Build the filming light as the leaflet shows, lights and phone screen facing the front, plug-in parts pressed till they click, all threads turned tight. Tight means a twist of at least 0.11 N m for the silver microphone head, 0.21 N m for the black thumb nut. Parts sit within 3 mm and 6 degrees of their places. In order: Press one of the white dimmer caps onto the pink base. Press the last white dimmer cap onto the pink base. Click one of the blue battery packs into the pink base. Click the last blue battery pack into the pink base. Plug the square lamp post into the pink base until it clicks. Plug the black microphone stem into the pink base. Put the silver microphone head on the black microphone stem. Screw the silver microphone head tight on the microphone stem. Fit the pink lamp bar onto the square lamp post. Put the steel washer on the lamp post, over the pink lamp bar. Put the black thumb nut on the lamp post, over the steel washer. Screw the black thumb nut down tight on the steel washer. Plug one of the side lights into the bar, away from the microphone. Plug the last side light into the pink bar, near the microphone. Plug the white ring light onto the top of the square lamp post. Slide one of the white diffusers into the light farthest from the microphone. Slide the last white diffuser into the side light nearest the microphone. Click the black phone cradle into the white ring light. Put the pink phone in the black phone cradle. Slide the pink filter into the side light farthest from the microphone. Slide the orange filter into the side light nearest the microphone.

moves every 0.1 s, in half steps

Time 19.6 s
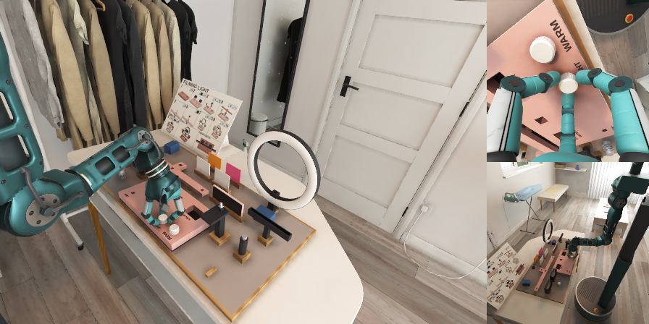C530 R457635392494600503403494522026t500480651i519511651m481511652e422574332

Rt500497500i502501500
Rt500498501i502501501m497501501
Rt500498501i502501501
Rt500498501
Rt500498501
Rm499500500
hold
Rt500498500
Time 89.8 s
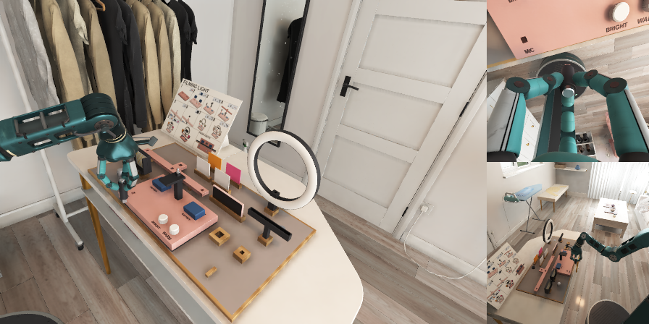C530 R428614402499600496509496401015t500484651i514508651m486508651e372564357

R485524593508468501500i475482481
R486528581506474499500i475482481
R491522555504482498500i475482481
R495514532502490500500i475482481
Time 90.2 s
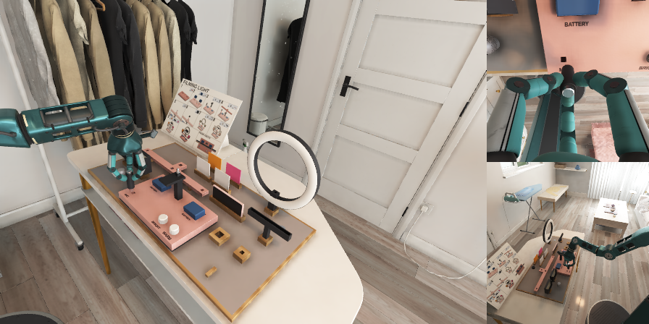C530 R425620420500600499529499404015t500484651i514508651m486508651e376559366

R499506512502496500500i475482481
Ri475482481
Ri475482481
Ri475482481
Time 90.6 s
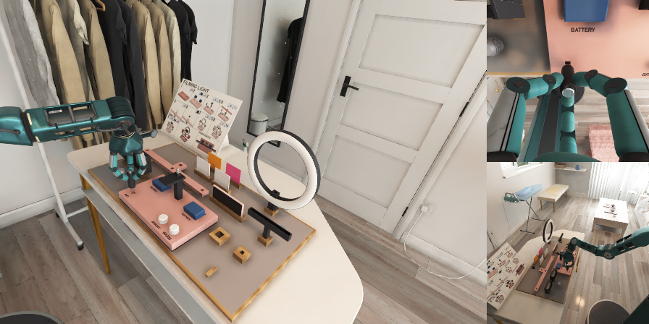C530 R425621421500600500531500405015t500484651i514508651m486508651e377558367

R500500500i475482481
R500504500500500498500i475482481
R500508500t501521488i475482481
R498508500500500498500t501521488i475482481
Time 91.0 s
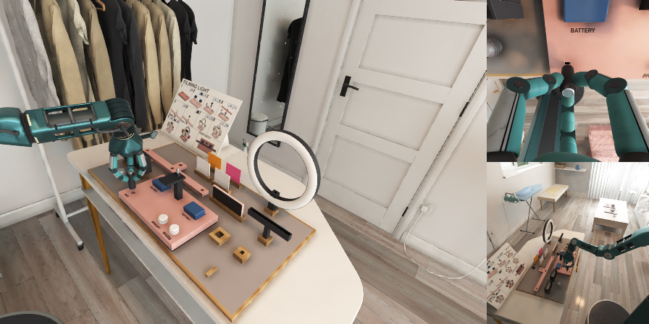C530 R425622421501600500530500405015t500484651i514508651m486508651e376559366

R498508500t501521488i475482481
R500510500500500498500t501521488i475482481
R500510500t501521488i475482481
R500510500t501521488i475482481
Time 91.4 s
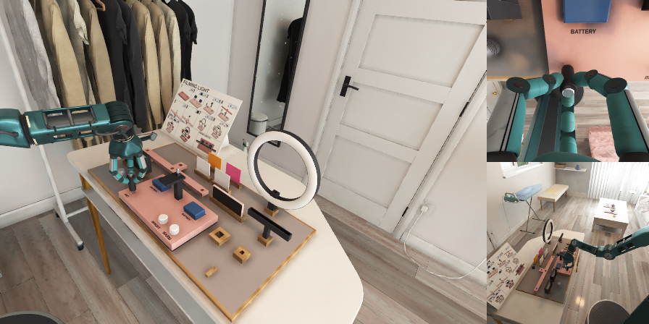C530 R425624421502600500531500405015t500484651i514508651m486508651e376559366

R500510500t501521488i475482481
R500508500t501521488i475482481
R500508500t501521488i475482481
R500508500t501521488i475482481
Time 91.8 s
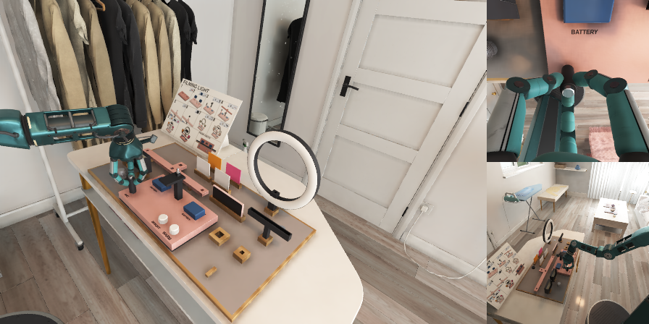C530 R425626421502600500530500405015t500484651i514508651m486508651e376559367

R500506500t501521488i475482481
R500504500t501521488i475482481
Rt501521488i475482481
Rt501521488i475482481
Rt501521488i475482481
R500500500t501521488i475482481
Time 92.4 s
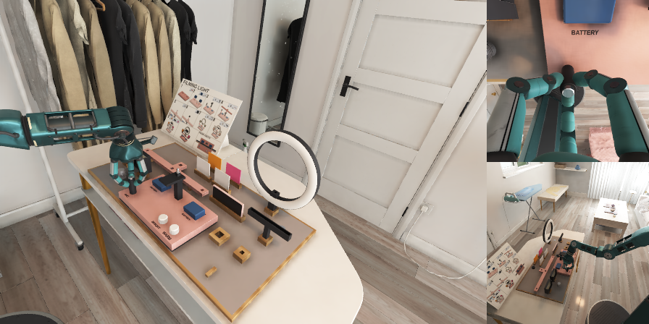C530 R425627422502600500530500405015t500484651i514508651m486508651e376559367

R500506500t501521488i475482481
R500512500t501521488i475482481
R498518498t501521488i475481481
R498522498t501521489i475481481
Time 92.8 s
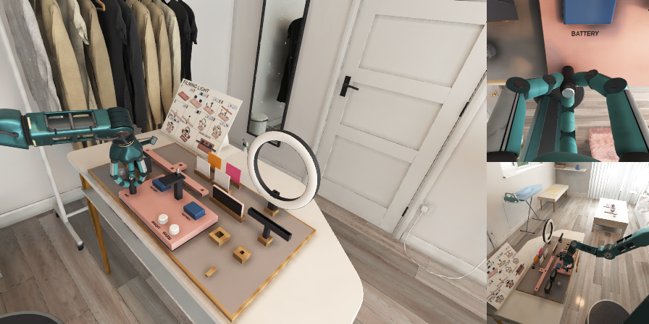C530 R425628422502600501530500405015t500485651i514508651m486508651e377558367

R498522498t501521489i475482481
R500518500
R500508500
R500500500t500514493i482489489m518490489
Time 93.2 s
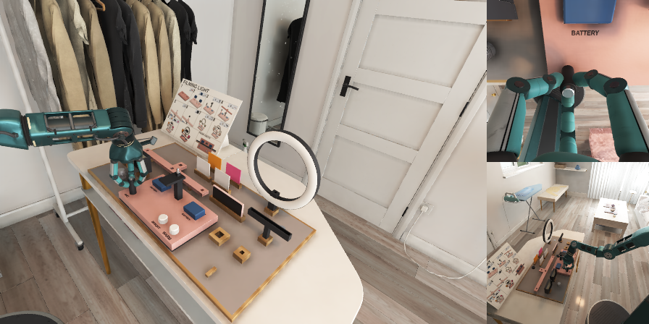C530 R425628422502600500530500405015t500484651i514508651m486508651e376558367

R500498500t500504498i495497498m505497498
Rt500499500i501500500m499500500
Rt500499500
Rt500499499i501501499m499500499
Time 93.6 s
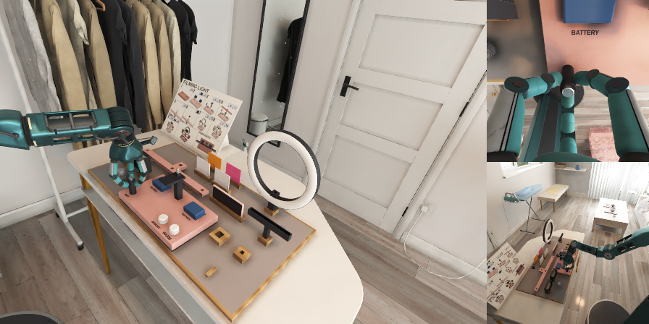C530 R425627421502600500530500405020t500482652i516509652m484509652e376559367

Rt500498499i501501499m499501499
Rt500495500i505503500m495503500
Rt500494501i505503501m495503501
hold
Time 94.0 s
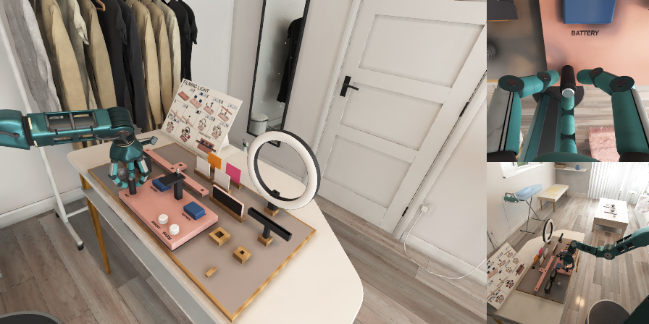C530 R425627422502600500530500405030t500477652i520512652m480512652e376558367

hold
hold
hold
R500488500t500499500
R500476500t500496500i503502500m497502500
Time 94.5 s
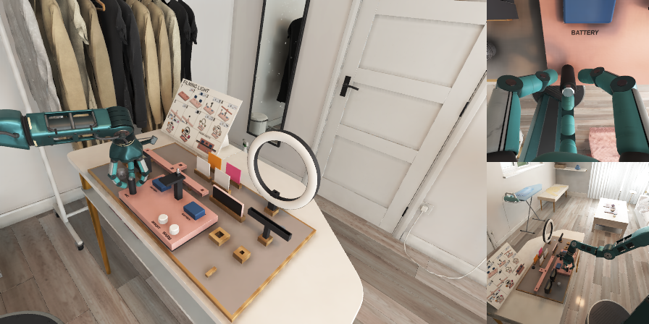C530 R425626422502600500530500405033t500475652i521512652m479512652e376559367

R500468498498500500500t500494500i505503500m495503500
R500462500
R495456508
R490458517500502500500
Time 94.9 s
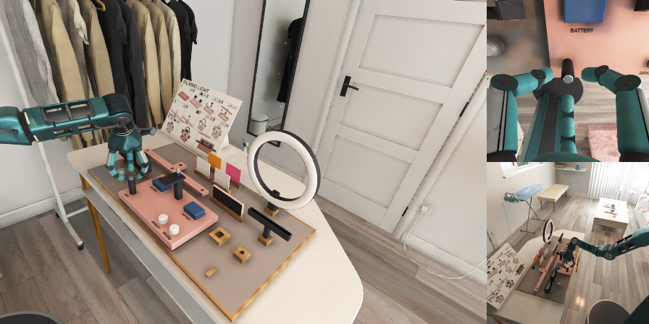C530 R424618422502600499530499405044t500470652i526515652m474515652e375559367

R476474536502504498500
R463492553502504498500
R448516559502506498500
R436534562502510498500
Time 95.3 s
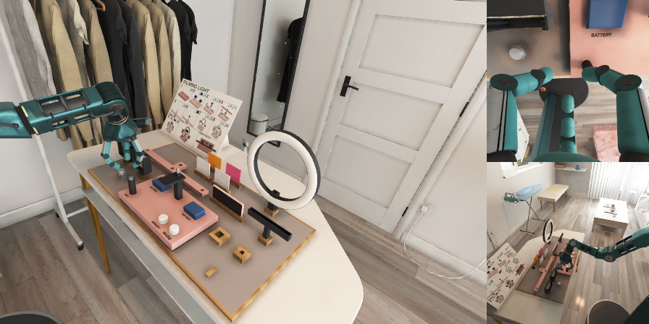C530 R417616432503600501527500404044t500469652i526515652m474515652e371560370

R430546559502512496500
R434548558505512494500
R448546557505514494500
R468540559504516496500
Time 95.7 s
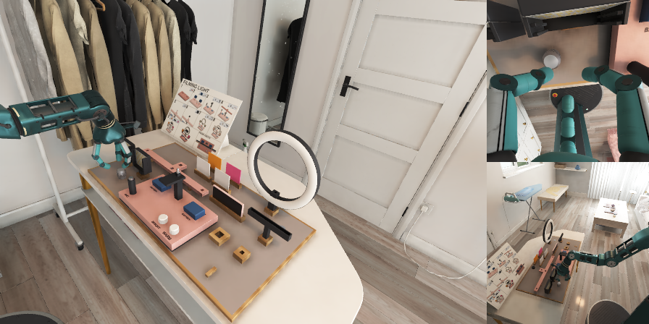C530 R403626445507600502517501402044t500469652i526515652m474515652e363561374

R485528549502514496500
R497516532502510498500
R503506514
hold
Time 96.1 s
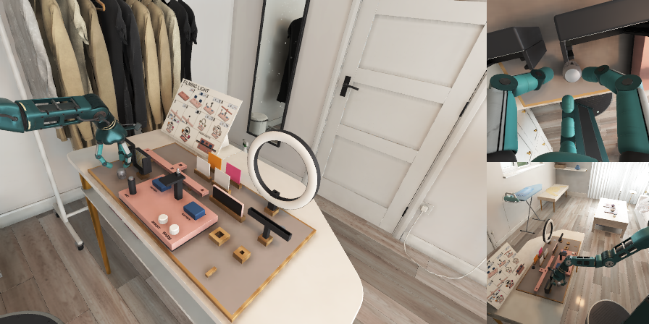C530 R401631453508600502510502400044t500469652i526515652m474515652e364558380

R500500498
hold
hold
R502506500
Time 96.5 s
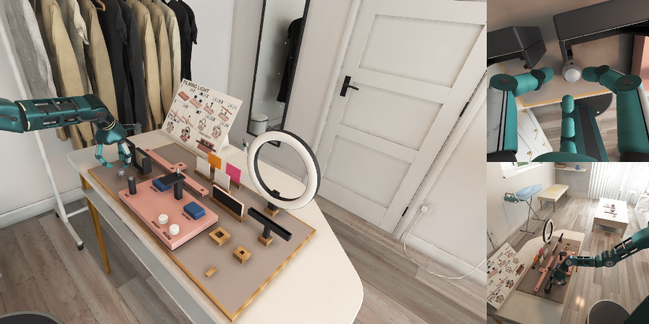C530 R401631453508600503510502400044t500469652i526515652m474515652e363558380

R502512498
R503518494
R503526492500500498500
R505530494
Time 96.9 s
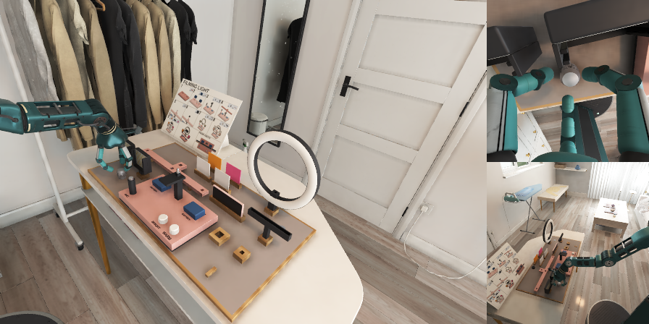C530 R402635452509600503510502400044t500469652i526515652m474515652e364557380

R504530496t500502500i498499500m502499500
R504524496t500504500i496498500m504498500
R504516496
R502508498t500504500i496498500m504498500
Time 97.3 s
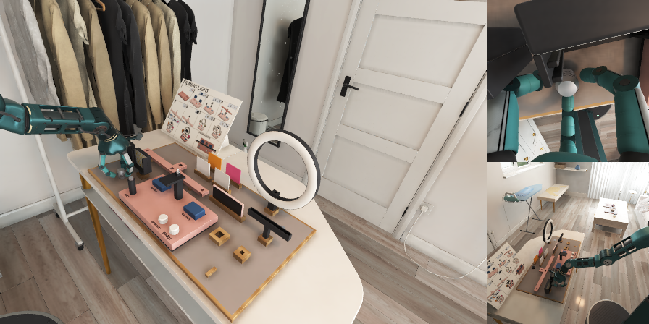C530 R403640451509600503510502401038t500473652i523513652m477513652e366555382

Rt500504500i496498500m504498500
R500500500t500504500i496498500
Rt500504500i496498500m504498500
Rt500499500i496498500m499500500
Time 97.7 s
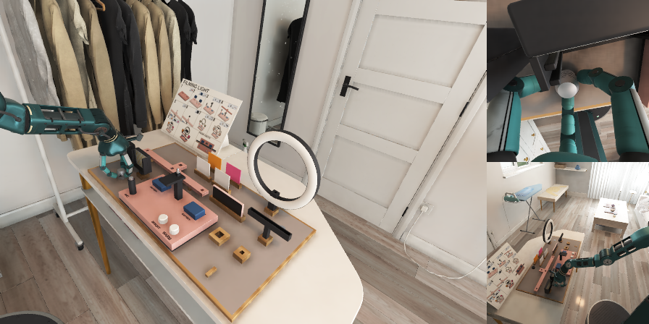C530 R403640451509600503510502401030t500477653i519511653m480512653e366555383

Rt500501500i499499500m501499500
Rt500506498i493496497m508496497
Rt500510496i489493494m513493494
hold
hold
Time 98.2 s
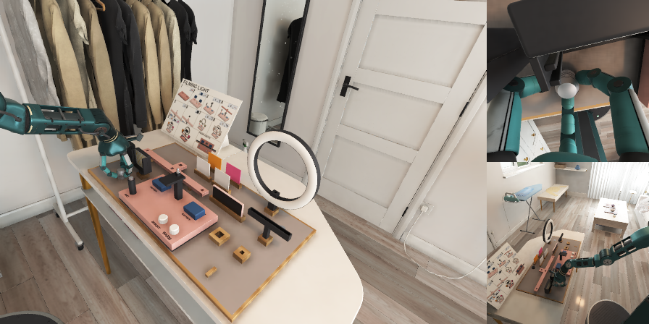C530 R403641451509600503510502401027t500478652i518510652m481511652e366555383

R498486502m511494495
R496470504
R493458505
R492454503498496500500
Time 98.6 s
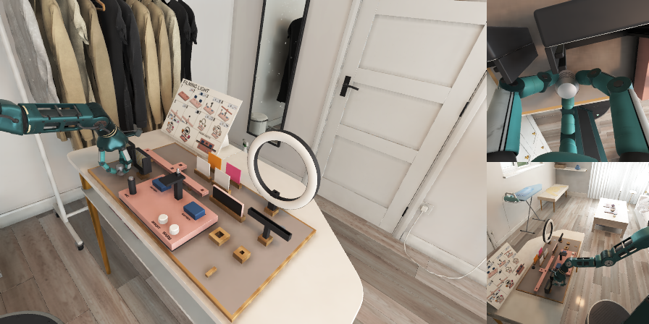C530 R402635452509600503510502401027t500478652i518510652m481511652e364557380

R495458489498486502500
R501468474496474502500
R505474466496466502500t500510496i488493494m513493494
R509476465496464502500t500511495i487492493m514492493
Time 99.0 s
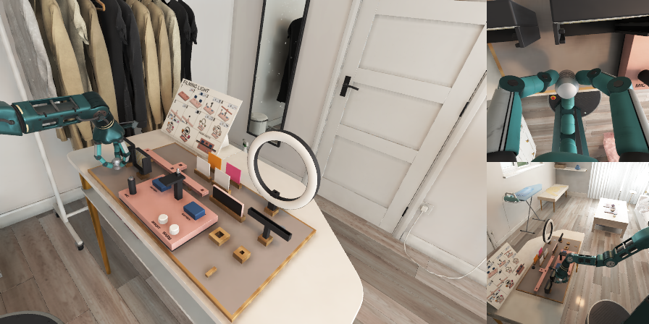C530 R402627447508600502527500404027t500478652i518510652m481511652e364560376

R515474467498462502500t500512495i485492492m516491492
R521474468500462502500
R531468467500462504500
R542464466498462504500
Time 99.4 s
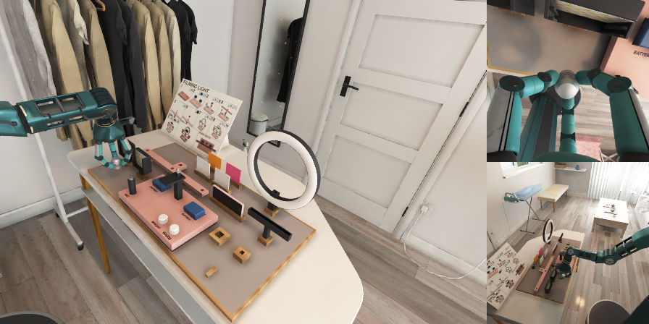C530 R406621440506600504554500416027t500478652i517510652m481511652e368559374

R548462462498462504500
R550462459498462502500
R546466456498462502500
R541476456500462500500
